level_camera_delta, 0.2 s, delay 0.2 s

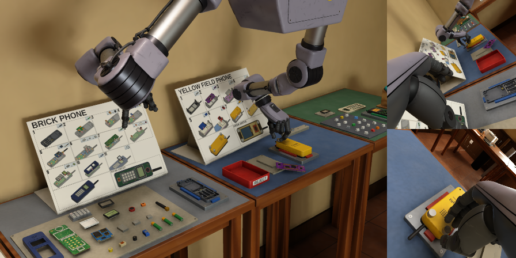R 309 707 1715, 0 100 0, 82 0 -57, 20, tips 15 29 124, 22 64 125, 5 64 125, -11 40 66, -27 38 59. L -176 474 1341, 14 98 11, -64 17 -75, 96, tips 15 12 123, 26 -105 124, 5 -106 125, -16 -106 122, -40 -102 103. Base. Camera 767, -1 36 93, 100 3 0

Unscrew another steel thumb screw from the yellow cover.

R502504499500499500486t500507500i500492500m500492500r500500500l500500500 Lt500500500m500500500
